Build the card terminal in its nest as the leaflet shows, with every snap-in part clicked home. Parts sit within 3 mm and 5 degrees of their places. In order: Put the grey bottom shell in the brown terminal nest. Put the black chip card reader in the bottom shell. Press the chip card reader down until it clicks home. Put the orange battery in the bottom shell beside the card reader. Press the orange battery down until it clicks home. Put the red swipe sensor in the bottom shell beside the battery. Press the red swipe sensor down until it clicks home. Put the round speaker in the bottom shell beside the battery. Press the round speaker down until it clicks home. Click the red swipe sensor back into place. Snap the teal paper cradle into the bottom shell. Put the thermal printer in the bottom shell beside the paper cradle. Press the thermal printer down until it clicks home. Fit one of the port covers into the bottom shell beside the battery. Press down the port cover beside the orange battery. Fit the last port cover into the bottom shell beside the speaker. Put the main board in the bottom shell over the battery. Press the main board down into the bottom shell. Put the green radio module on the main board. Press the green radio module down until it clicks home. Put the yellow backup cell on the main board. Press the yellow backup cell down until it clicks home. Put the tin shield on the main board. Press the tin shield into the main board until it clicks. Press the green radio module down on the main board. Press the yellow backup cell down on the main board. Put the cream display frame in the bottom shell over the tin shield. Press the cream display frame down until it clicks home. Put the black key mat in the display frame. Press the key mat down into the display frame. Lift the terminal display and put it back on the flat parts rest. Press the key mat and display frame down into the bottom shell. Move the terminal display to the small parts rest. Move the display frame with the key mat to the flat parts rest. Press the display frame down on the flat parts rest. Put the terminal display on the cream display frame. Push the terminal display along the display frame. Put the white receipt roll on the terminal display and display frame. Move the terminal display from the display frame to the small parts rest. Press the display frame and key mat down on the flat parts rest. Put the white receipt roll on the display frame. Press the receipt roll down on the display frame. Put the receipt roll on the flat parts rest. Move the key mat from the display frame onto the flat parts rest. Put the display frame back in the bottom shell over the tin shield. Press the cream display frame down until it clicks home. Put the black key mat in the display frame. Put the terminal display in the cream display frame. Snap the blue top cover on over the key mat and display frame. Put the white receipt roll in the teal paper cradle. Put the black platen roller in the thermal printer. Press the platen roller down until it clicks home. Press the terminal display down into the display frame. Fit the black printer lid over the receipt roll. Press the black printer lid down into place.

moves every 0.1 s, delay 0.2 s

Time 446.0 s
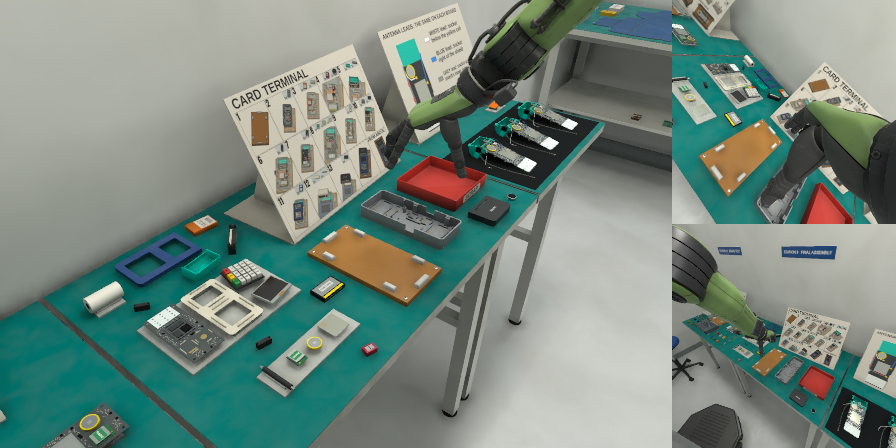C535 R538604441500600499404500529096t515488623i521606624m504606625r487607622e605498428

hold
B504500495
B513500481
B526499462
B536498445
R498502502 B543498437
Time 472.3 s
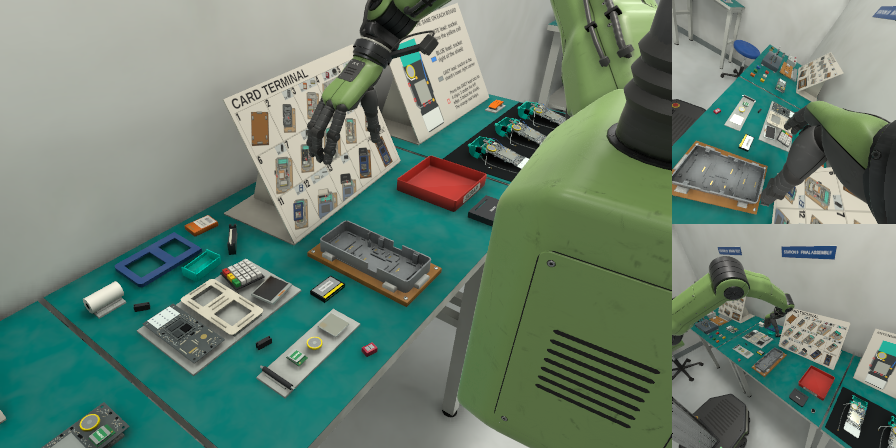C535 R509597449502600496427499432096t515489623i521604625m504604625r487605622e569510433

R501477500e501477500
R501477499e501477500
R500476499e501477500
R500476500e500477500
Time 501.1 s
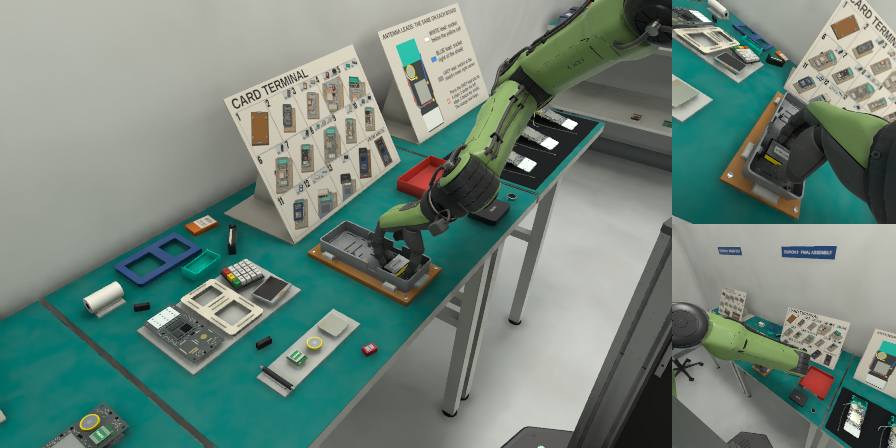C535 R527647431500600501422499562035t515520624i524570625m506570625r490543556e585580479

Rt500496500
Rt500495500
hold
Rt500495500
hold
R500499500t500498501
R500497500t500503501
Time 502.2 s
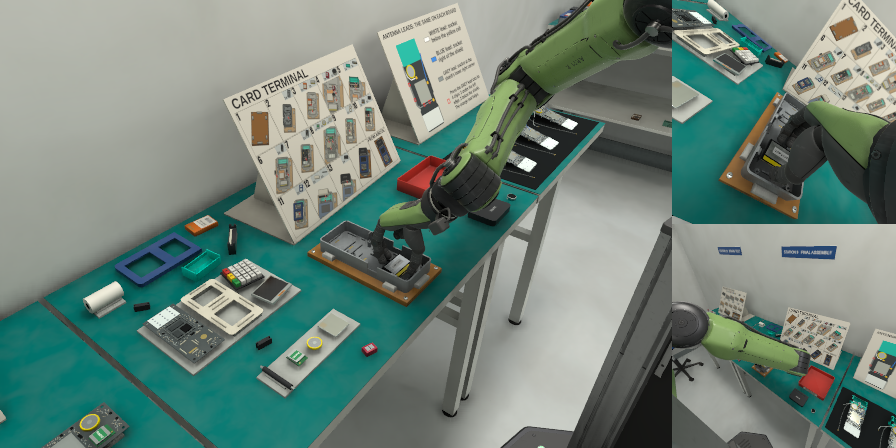C535 R527646431499600501422499562039t515517625i524572626m506573625r490543556e585580479

R499490501r500500504
R499495500501500501500
hold
Rr500500501
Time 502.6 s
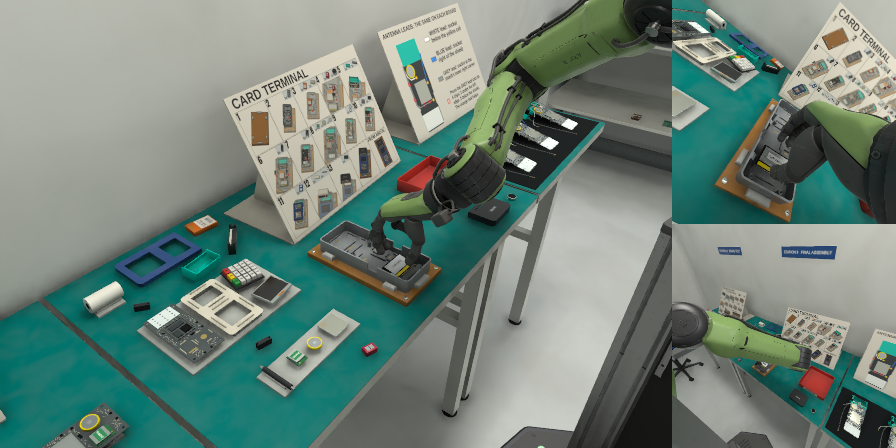C535 R527642431497600503422496562038t515520625i524573626m506574625r490541564e582577481

hold
Rt500501500i500499500
R501501500499499500500t500506499i499497499m500497499r500500499
R502501499t500503500i500497500m500497500r500499500
R503501499499500500500t500505500i500495500m500495500
R503501498t500509500i500490500m500490500r500500501
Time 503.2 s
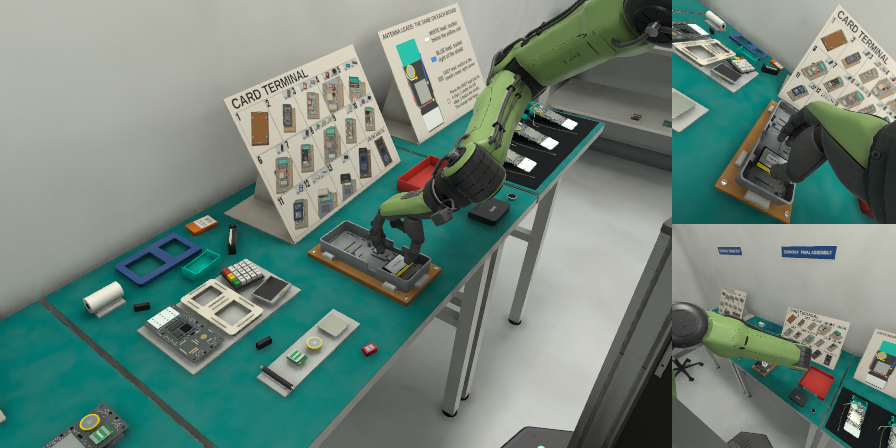C535 R527642431496600503421495562035t515522624i524572625m506573625r490541566e582576481

R502502499499500500500t500503500i500499500m500499500r500501500
R501502499t500501500i500498500m500499500
R501503499500500499500t500503500i500495500m500495500
R501504499i500495500m500495500
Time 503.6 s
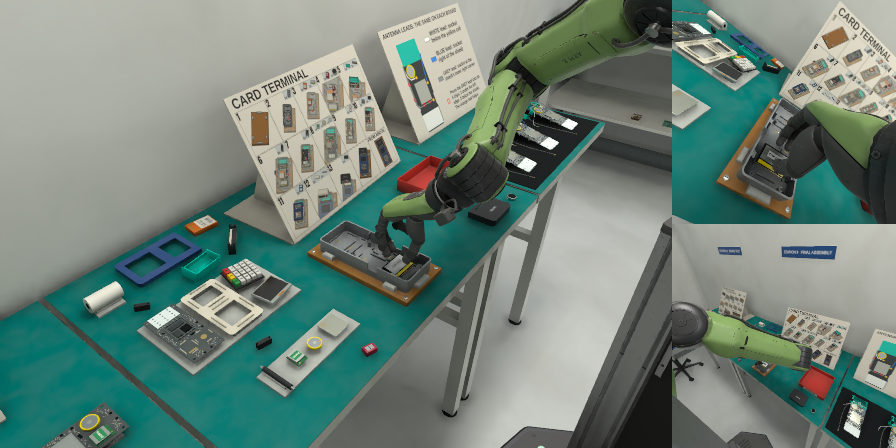C535 R528642431497600501421497562020t515530624i524564625m506565625r490540566e583576481

R501504499499500499500t500504500i500495500m500495500r500499500
R501503499t500504500i500495500m500495500
R501502500t499504500i500495500m500495500
R500502500t499504500i500494500m500495500
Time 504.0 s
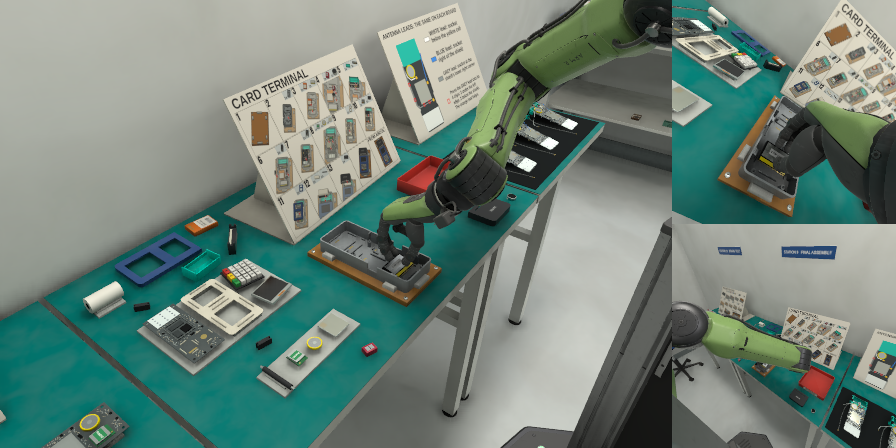C535 R528644431498600501421498562013t516532624i524560625m506561625r490541566e584577481

R500502500t500504500i500494500m500495500
R500502499t500505500i500495500m500495500
Rt500505500m500495500
Rt500505500m500497500
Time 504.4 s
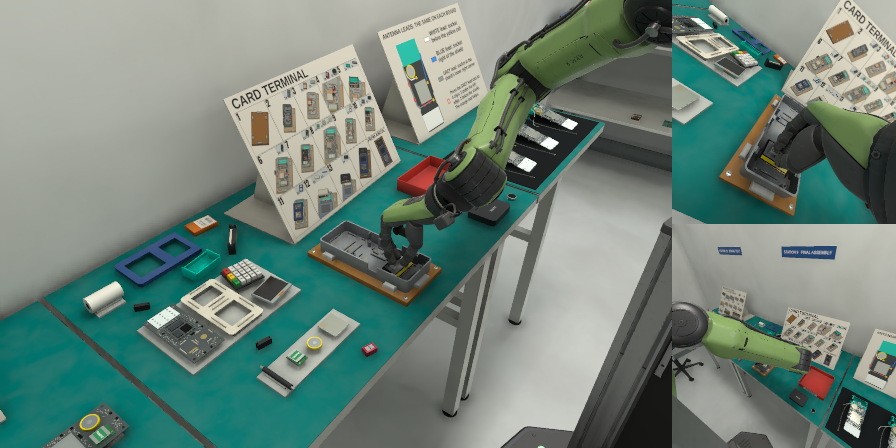C535 R528645431498600500421498562002t515537624i524553626m506555625r490540566e584578481

R500500500t500504499i499497499m500498499
Rt501507497i499496498m500496498r500501498
Rt501509497i498495498m500495498r500500497
R500500500500500500500t501511496i498495498m499494497r500500497
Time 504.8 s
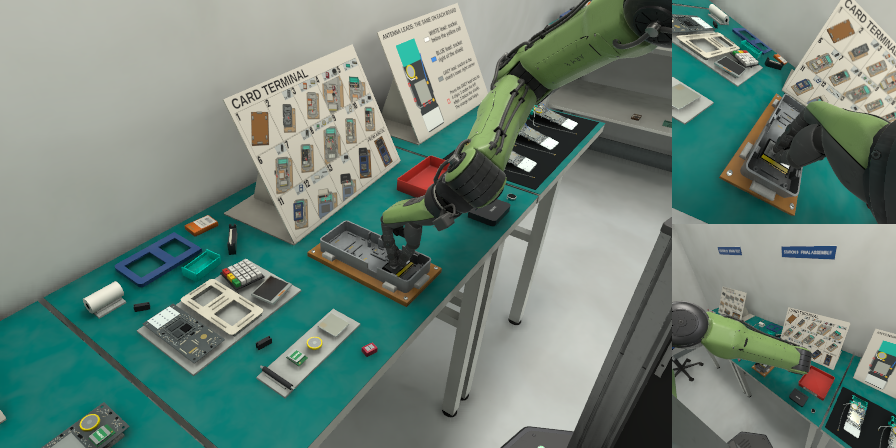C535 R528645431498600500421499562000t515541625i524551626m506551626r490540566e584578480

R500501500t501511496m499495497r500500497
R500502499t501509497i499495498r500500497
R500502499t501510497r500500497
Rt501510496i499495498r500500497
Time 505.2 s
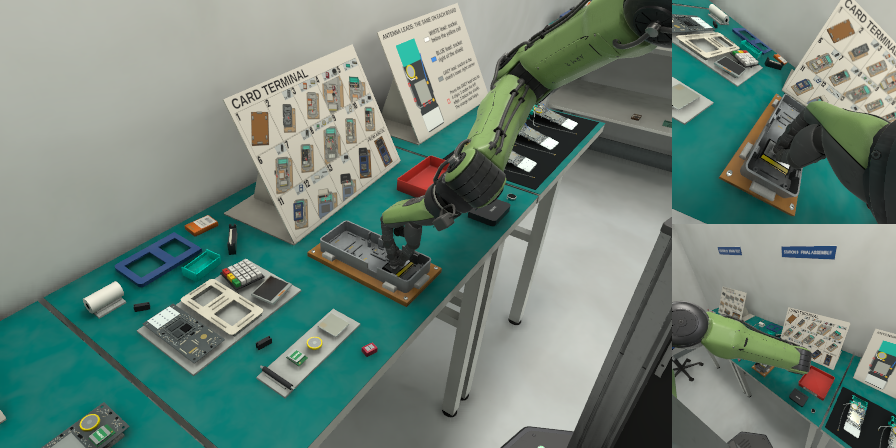C535 R528645431498600500421499562000t515543624i523550625m506550625r490540562e584578480

R500502500r500501497
hold
hold
Rr500501499
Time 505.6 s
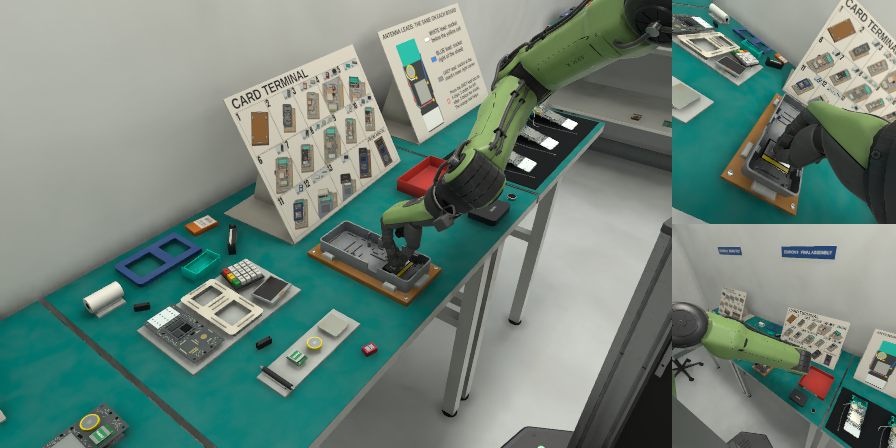C535 R528645430499600500421499562000t515543624i524549625m506550625r490541558e585579480

hold
Rr500501499
Rr500501499
hold
R500502500500500499500
R501502499
R502502499
R502502499
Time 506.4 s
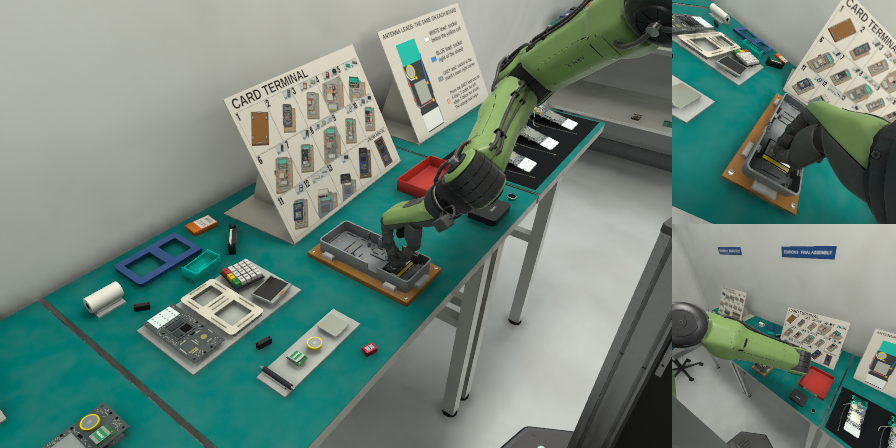C535 R528645430499600500421499562000t515543624i524549625m506550625r490543556e585579480

R502502499
R503502499500500499500
R503502498
R503502498499500499500
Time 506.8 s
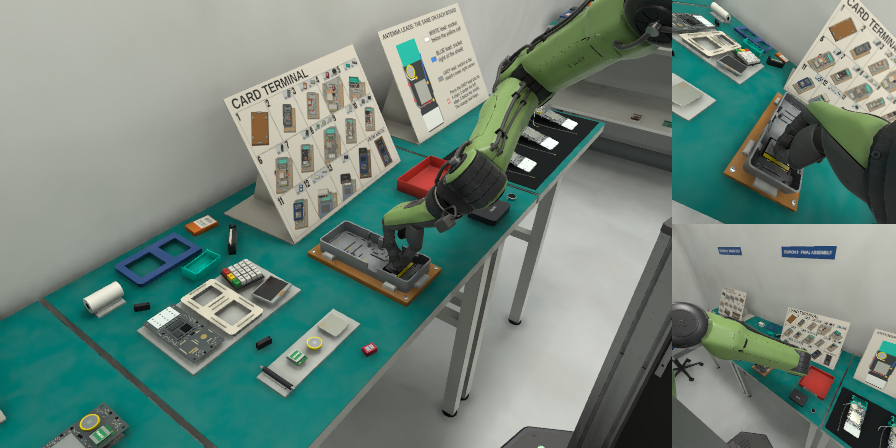C535 R529646430499600499421500562000t515543624i524549625m506550625r490543556e585579480

R502502498
R502502499
hold
hold
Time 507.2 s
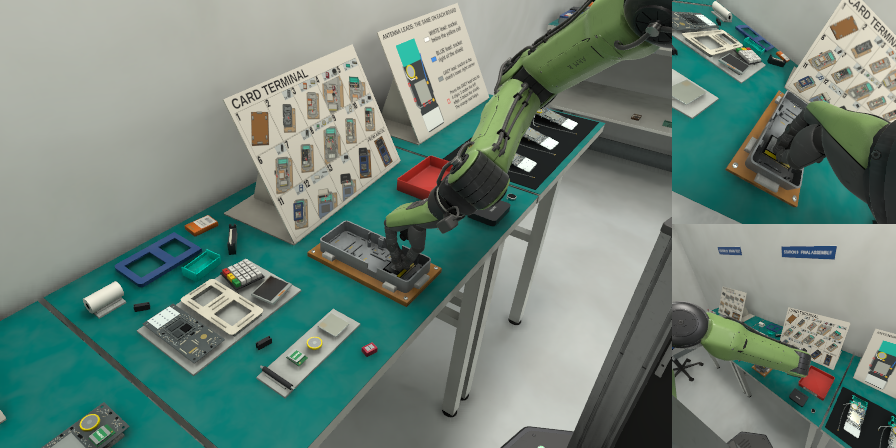C535 R530646429500600499421501562000t515543624i524549625m506550625r490543556e586580479

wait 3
R500496501501500500500
R499490502502501501500
R496488504502501502500
R494489505502500503500
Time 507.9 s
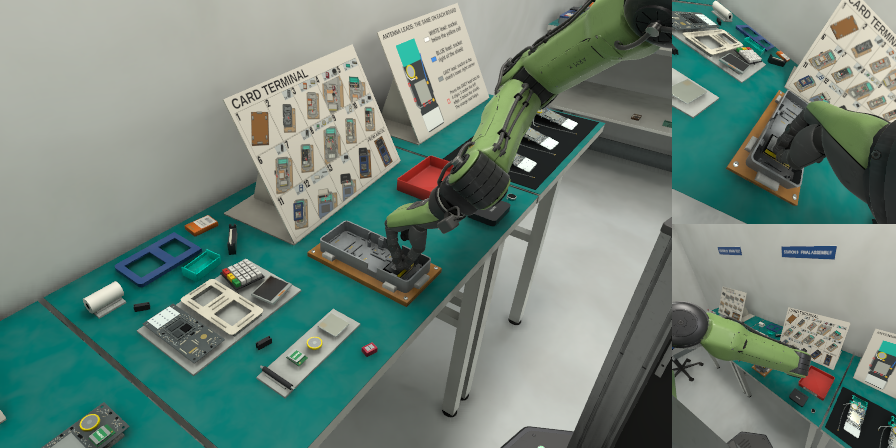C535 R530645429500600499421501562000t515543624i524549625m506550625r490543556e586580479

R493490506502499503500
R493491506502500503500
R495494504
R498497502501500501500
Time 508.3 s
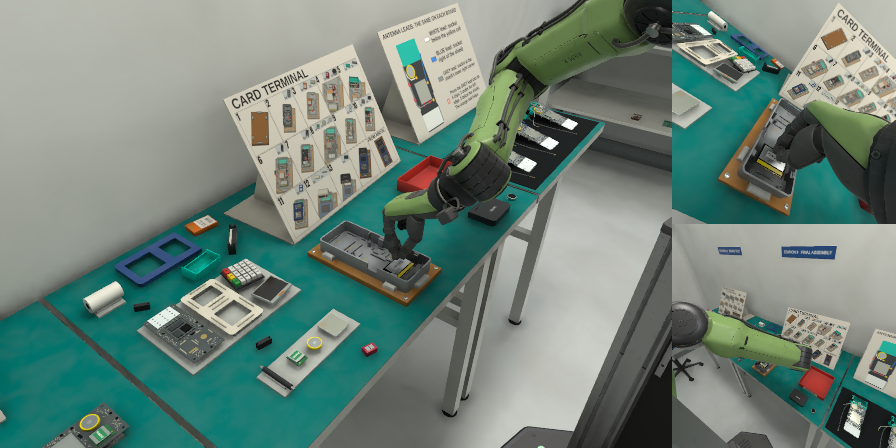C535 R528641431496600502421496562000t515543624i524549625m506550625r490543556e582576482

hold
R500500500
Rt501506498i499496499m500497498
Rt511508498i502508502m501501501r500500501
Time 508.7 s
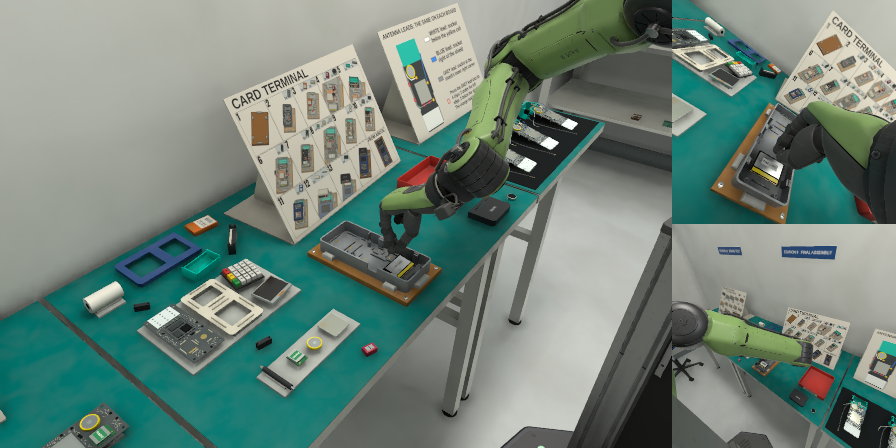C535 R527639432494600503422493562000t515543624i524549625m506550625r490543556e580574482

Rt532523489i507542502m502528508r500495514
Rt543535476i506572489m502568502r498510550
Rt535542464i505579471m498584485r494559561
Rt509540461i498553470m496569470r492605524
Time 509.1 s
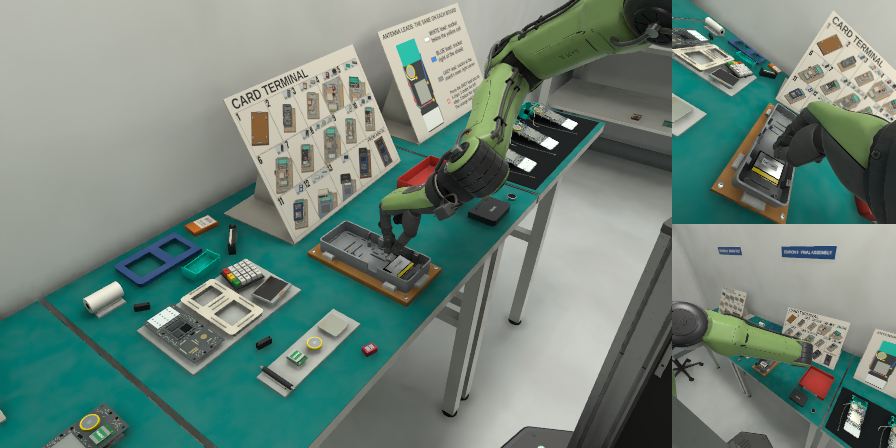C535 R526639432494600503422493562000t528549622i527563628m507558628r490541560e580574482

Rt497528471i496525478m497533478r495589489
Rt496513486i496504496m499510491r499534484
Rt498500500i495493507m499496503r500504496
Rt498485511i490463523m499462518r501476514
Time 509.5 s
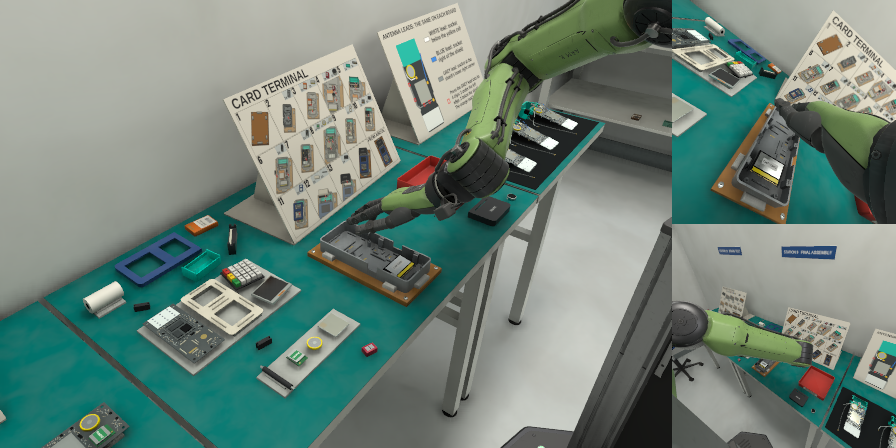C535 R526639432494600503422493562029t560599578i528639602m505648608r483634608e580574482

Rt489470514i491432524m500414505r503433511
Rt478459508i495429513m502409468r506409477
Rt470458496i500449499m502442450r506433451
Rt478471495i501476496r503474455
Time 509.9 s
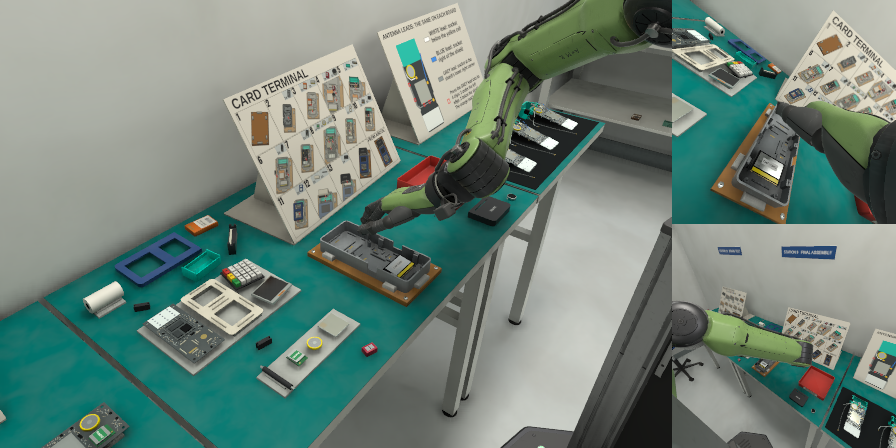C535 R526639432494600503422493562000t553588586i517600626m504601625r484606619e580574482

Rt488485495i501490497
Rt495496497i500498499r500500493
R499501501t498498497i500498500m500500499
R496507505t497498498i500498499
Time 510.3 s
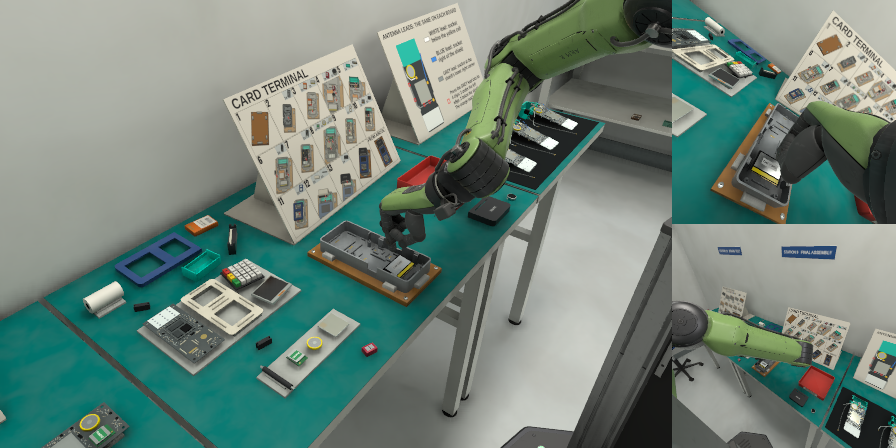C535 R526639432494600503422493562000t525546583i517550625m506544575r490540569e580574482

R492514508t498499499i500498500
R493515507499500499500
R497512503
R500510500499500499500
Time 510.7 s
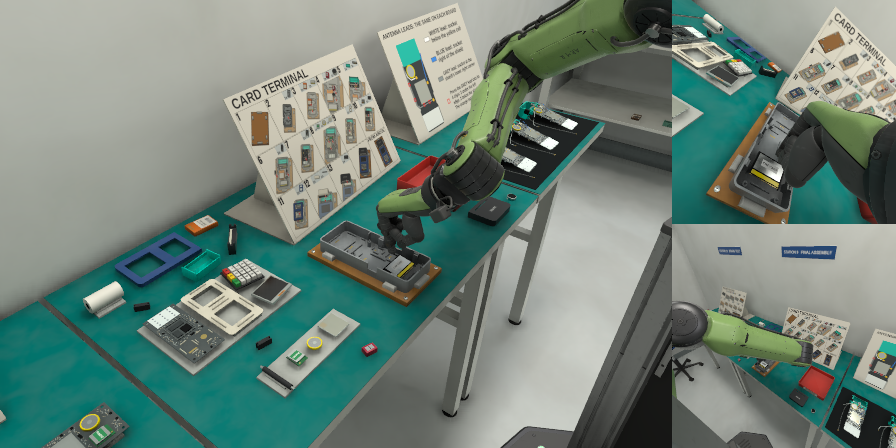C535 R525642434494600503422493562000t521544580i517546624m506544575r490540566e580574482

R500509499499500499500
R501506499499500499500
R501503498
R502501498
